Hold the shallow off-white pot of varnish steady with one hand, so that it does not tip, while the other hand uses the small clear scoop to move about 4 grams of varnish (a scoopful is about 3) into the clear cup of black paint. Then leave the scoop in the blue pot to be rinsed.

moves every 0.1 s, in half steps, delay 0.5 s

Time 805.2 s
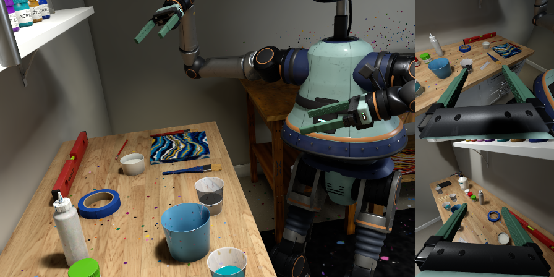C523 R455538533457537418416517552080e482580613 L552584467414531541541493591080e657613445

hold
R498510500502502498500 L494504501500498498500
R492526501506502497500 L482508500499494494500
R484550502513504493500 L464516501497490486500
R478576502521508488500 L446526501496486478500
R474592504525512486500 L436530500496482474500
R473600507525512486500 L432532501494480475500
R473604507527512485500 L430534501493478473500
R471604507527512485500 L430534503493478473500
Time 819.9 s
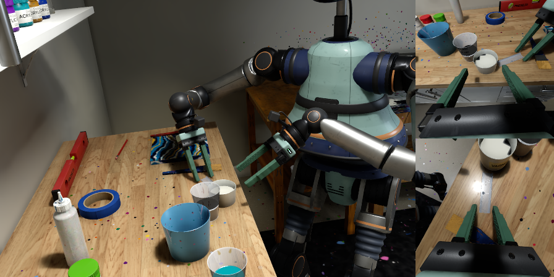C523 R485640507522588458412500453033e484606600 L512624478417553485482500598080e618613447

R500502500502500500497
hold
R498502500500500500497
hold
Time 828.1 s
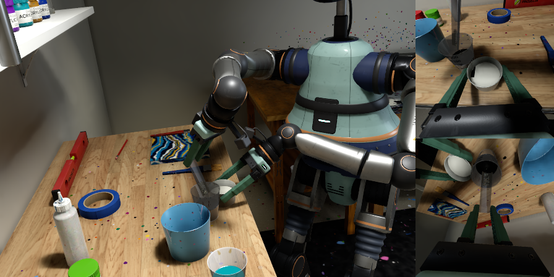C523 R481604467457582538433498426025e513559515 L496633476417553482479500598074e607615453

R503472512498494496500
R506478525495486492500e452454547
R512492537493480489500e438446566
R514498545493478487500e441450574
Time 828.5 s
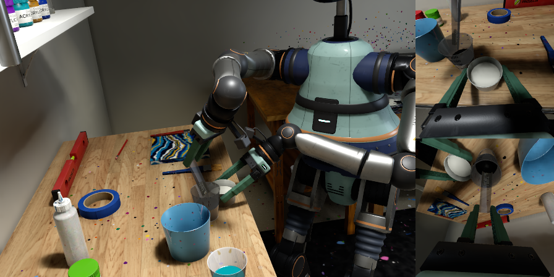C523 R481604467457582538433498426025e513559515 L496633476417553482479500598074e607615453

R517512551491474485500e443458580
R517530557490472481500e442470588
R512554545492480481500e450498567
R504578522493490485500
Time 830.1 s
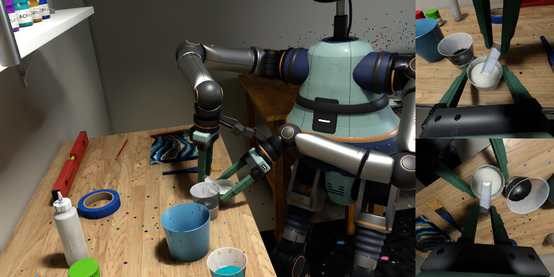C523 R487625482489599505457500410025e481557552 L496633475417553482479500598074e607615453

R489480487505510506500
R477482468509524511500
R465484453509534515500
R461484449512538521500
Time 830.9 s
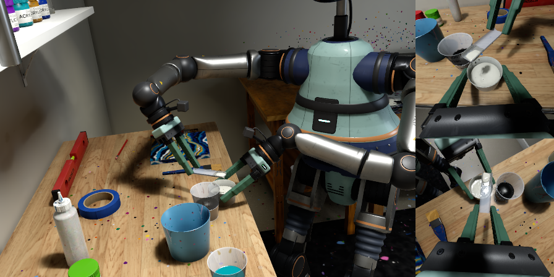C523 R478618479539588474443501418025e476567562 L496633476417553482479500598074e607615453

R518468482552500559500e603466382
R520474482545500552500
R517482486532500537500
R511492491518500520500
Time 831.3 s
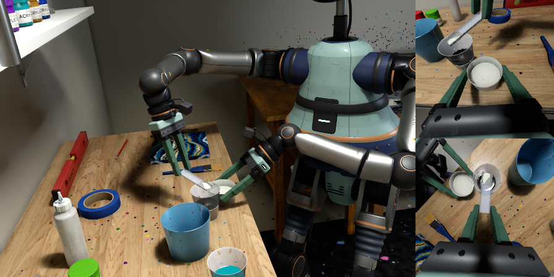C523 R475612472509599491432500426025e485554544 L496633476417553482479500598074e607615453

R506498495511498511500
R504498496507498509500
R506498495507500507500
R506500495507500507500
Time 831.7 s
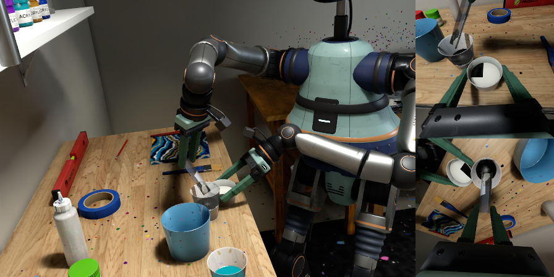C523 R479605468467590529432499426025e506551522 L496633475417553482479500598074e607615453

R504500496507500507500
R502498498505500506500
hold
hold
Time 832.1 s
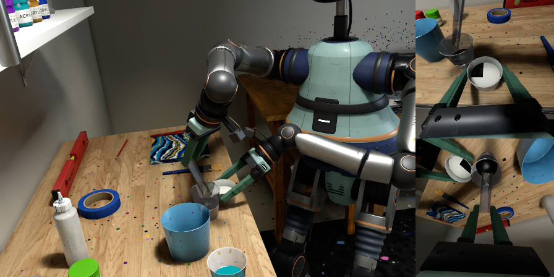C523 R480604467461585534433498426025e512553517 L496633475417553482479500598074e607615453

hold
hold
hold
R502500500
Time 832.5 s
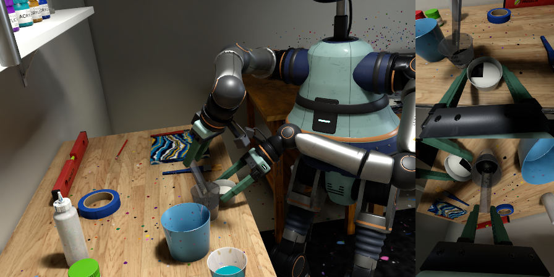C523 R481604467457582538433499426025e515555515 L496633475417553482479500598074e607615453

hold
R500500500
hold
hold
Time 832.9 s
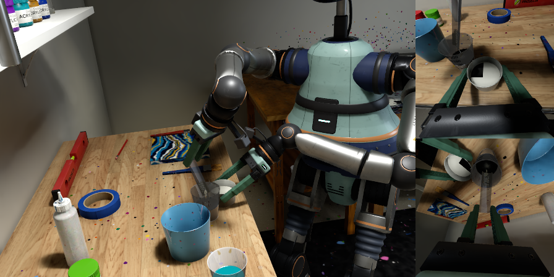C523 R481604467457582538433499426025e515555515 L496633476417553482479500598074e607615453

hold
hold
hold
hold
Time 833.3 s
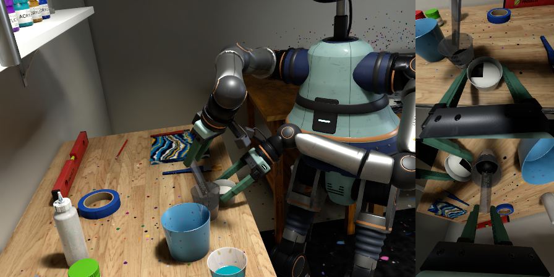C523 R481604467457582538433499426025e515555515 L496633476417553482479500598074e607615453

R502486504500498498500
R503472512500494496500
R506478525495486494500
R512492539493480491500
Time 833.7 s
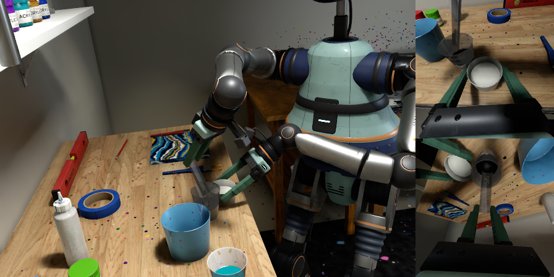C523 R481604467457582538433499426025e515555515 L496633476417553482479500598074e607615453

R514498545493478487500
R515512549493476485500
R517530555490472483500
R512554545490478483500
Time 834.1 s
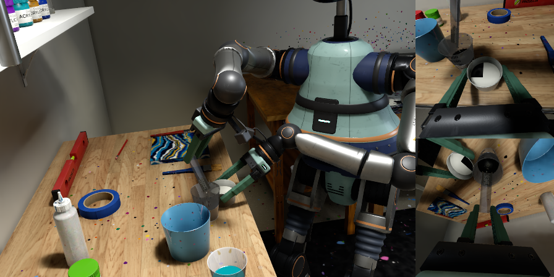C523 R482600469457584534437499422025e510549520 L496633475417553482479500598074e607615453

R504578524493490485500
R501588506494498482500
R504580500492500477500e473536515
R506556497490500475500
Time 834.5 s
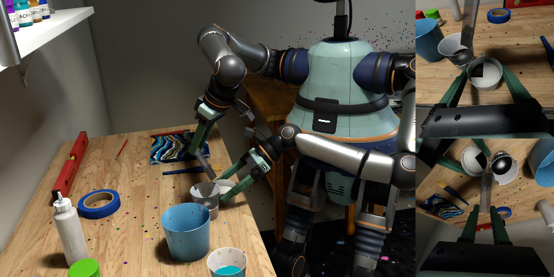C523 R485603480461590520453499412025e495542538 L496633475417553482479500598074e607615453

R508534497490500477500
R504518498493500485500
R502506500495500492500
R494496503485500465500
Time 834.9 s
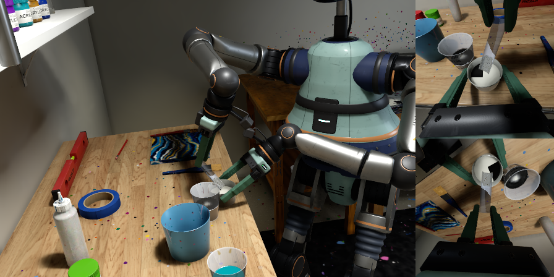C523 R486620483473596512457499410025e487549544 L496633475417553482479500598074e607615453

R485490507467500425500
R477486510457500410500
R481488508460500417500
R490486501477500452500
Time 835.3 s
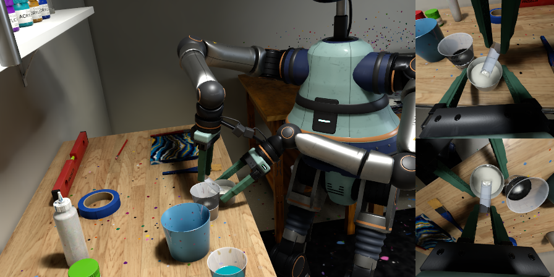C523 R487625482485599507457499410025e484552548 L496633476417553482479500598074e607615453

R494484499493502487500
R489480485503510506500
R475480468507524511500
R466484455511534515500
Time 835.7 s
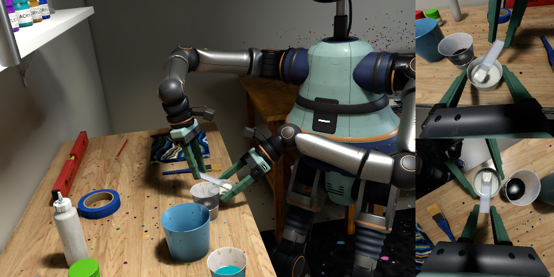C523 R483623484536592483456500410025e475567565 L496633476417553482479500598074e607615453

R463484449514536521500e518464454
R474476458525528534500
R492462477539514551500
R507458485550504561500
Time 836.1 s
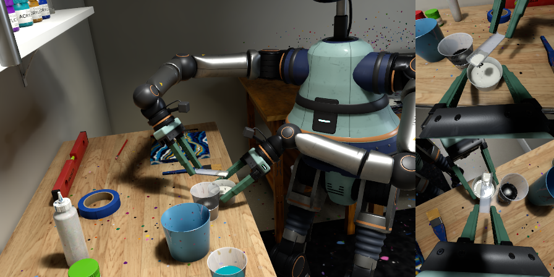C523 R481619482544586475451500413025e475566564 L496633476417553482479500598074e607615453

R515462485556500563500
R518468482552500557500
R520472482545500552500
R515482487532500537500
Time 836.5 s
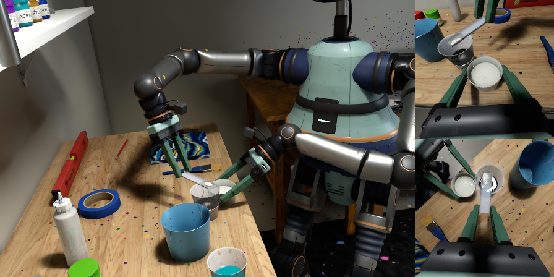C523 R474613473515598487433500426025e482556550 L496633476417553482479500598074e607615453

R511492491518500520500
R506498495509500511500
R506498495507498509500
R506500495507498509500
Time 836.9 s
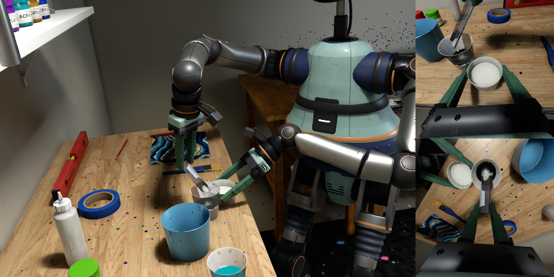C523 R478606469472593525432499426025e503550525 L496633476417553482479500598074e607615453

R506500495507500507500
R504500498507500505500
R502500498505500506500
R502498498502500504500
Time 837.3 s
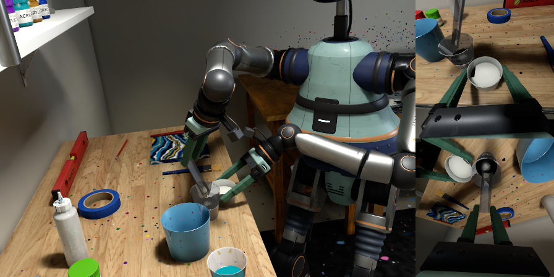C523 R480604467461586534433499426025e511552518 L496633475417553482479500598074e607615453

hold
R500500500
hold
hold
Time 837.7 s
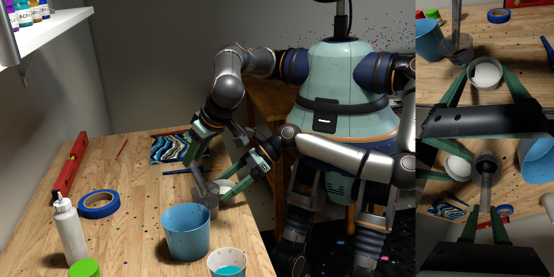C523 R481604467457582538433499426025e515555515 L496633475417553482479500598074e607615453

hold
hold
hold
hold
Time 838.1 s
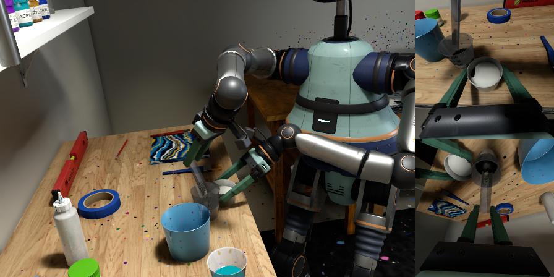C523 R481604467456581538433499426025e516555514 L496633476417553482479500598074e607615453

hold
hold
hold
hold
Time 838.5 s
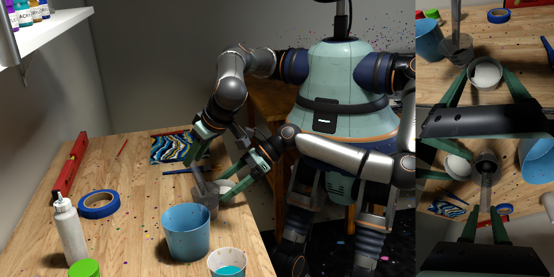C523 R481604467456581538433499426025e516555514 L496633476417553482479500598074e607615453

hold
R500486504500498498500
R503472512500494496500
R506478524495488494500
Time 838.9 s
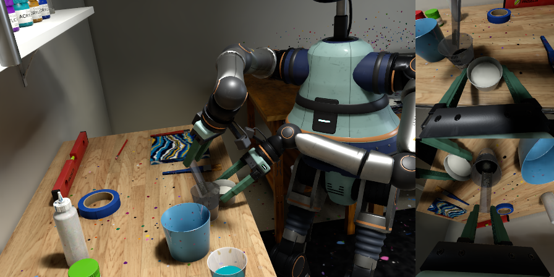C523 R481604467456581538433499426025e516555514 L496633476417553482479500598074e607615453

R511492535493482491500
R514498543493480487500e445446572
R517510551491476485500
R520526558488472481500
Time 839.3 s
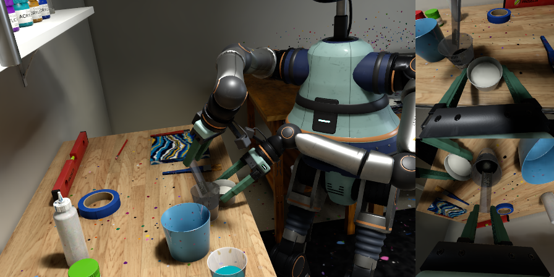C523 R481601468457582537434499425025e514552516 L496633475417553482479500598074e607615453

R515550547490478481500
R504574524493488485500
R503582506494496482500
R504574500492500477500
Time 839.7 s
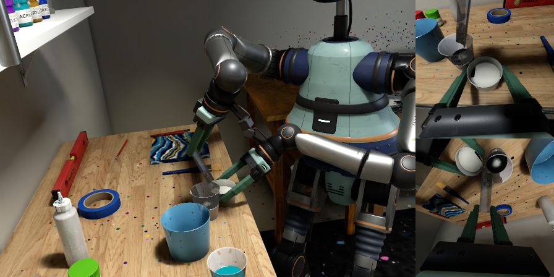C523 R484601476459588525447499415025e501540532 L496633475417553482479500598074e607615453

R506556499490500475500
R506536499488500477500
R504516498493500485500
R502504500497500492500
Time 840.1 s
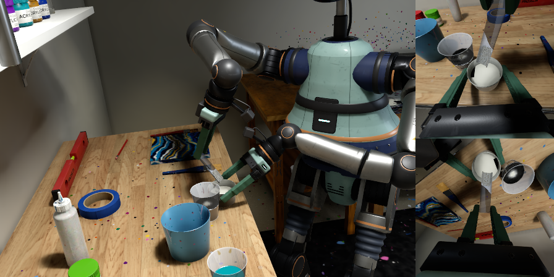C523 R486615483468594514457499410025e490544543 L496633475417553482479500598074e607615453

R494500503485500465500
R485496507466500423500
R477494510457500410500e451574597
R482494506460500419500
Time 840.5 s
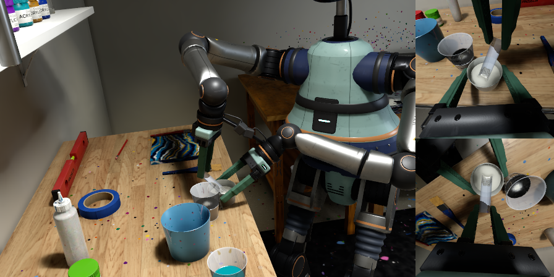C523 R487623483483598507456499410025e485550547 L496633476417553482479500598074e607615453

R492488501475500450500
R492486501493502487500
R487482487505512508500
R475482468507524511500
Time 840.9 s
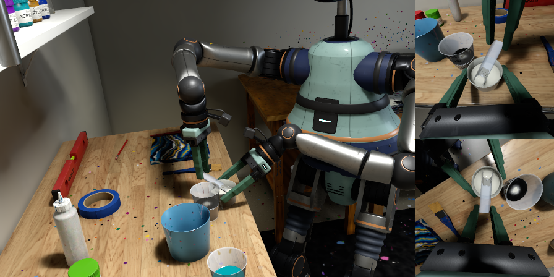C523 R484623484529595486456500410025e477561562 L496633476417553482479500598074e607615453

R465484453509532515500
R463484449514536519500
R476474460525528534500
R492464477541514550500
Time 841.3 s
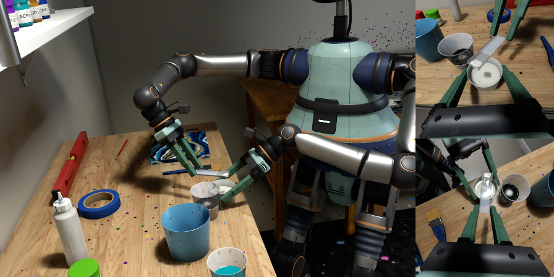C523 R482620484547585476455500411025e475565566 L496633476417553482479500598074e607616453

R504458484550504560500
R515462485554500563500e595446380
R519468484552500559500e605470381
R520472482545500552500
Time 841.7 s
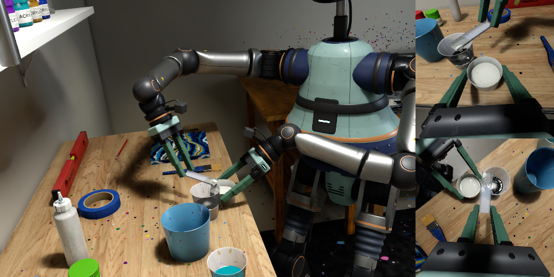C523 R475616474525595479433501425025e479559555 L496633476417553482479500598074e607616453

R517482486532500537500
R511492491518500520500
R506498495509500511500
R506500495507498509500
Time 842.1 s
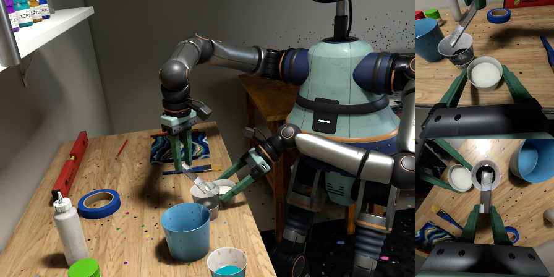C523 R477608470485598513432499426025e498548530 L496633476417553482479500598074e607615453

R506500495507498507500
R504500496507500507500
R502498496507500507500
R504498498505500506500
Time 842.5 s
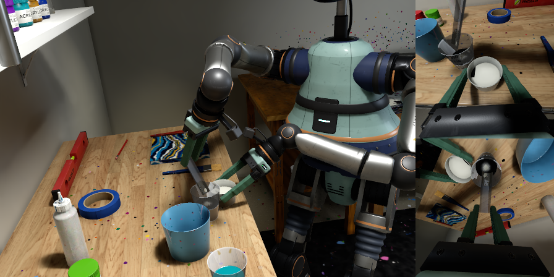C523 R480604468463587532432499427025e511551519 L496633475417553482479500598074e607615453

hold
hold
hold
hold
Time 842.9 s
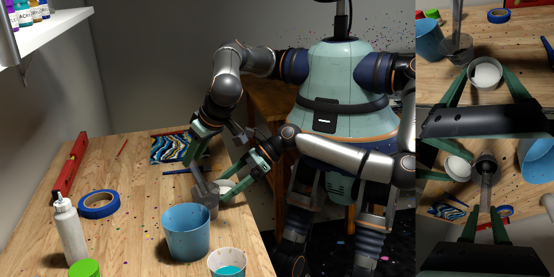C523 R481604467458583537432498426025e515553515 L496633475417553482479500598074e607615453

hold
hold
R498494500498500496500
R494488503493500493500
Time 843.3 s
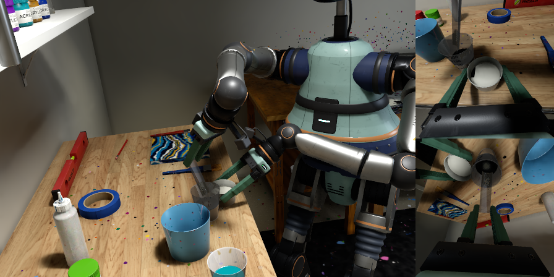C523 R481604467456582538432498426025e516554515 L496633476417553482479500598074e607615453

R491478507489498487500
R486472505484496483500 L500500500500500500506
R485474491481492486500
R482482478481486490500
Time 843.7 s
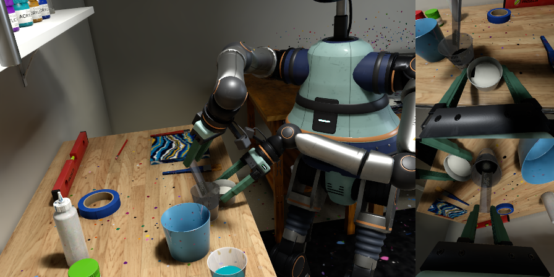C523 R481604467457582537432498426025e516553515 L496633476417553482479500598074e607615453

R480492462484480498500
R479498450482476504500 L502498500
R479502444482474506500 L508494501
R479500444482472506500 L518488502
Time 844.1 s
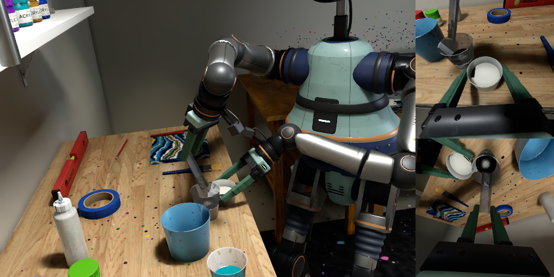C523 R478599467464589528434497425025e509547522 L496633476417553482479500598080e607615453

R479500444482472506500 L533480507
R481500446482474506500 L547470510
R481500448482474506500 L559462508
R483500449482476504500 L569456505
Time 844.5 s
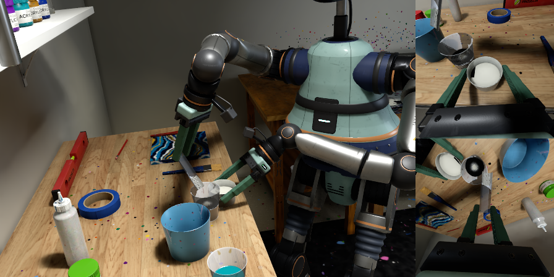C523 R474597457462592508449486415025e508547522 L497633476417553482479500598080e608615453

R486500463486482503500 L579452505
R492500477492488503500 L585448504
R497500488 L585448502
L578450501e540474474
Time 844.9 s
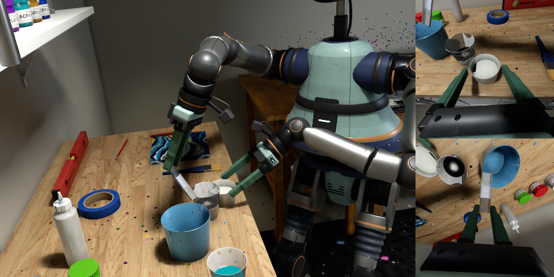C523 R470598446458590490465474410025e507549522 L505627477417553482479500598080e613615450

L558462500e528476479
L538476500
L518490500
hold
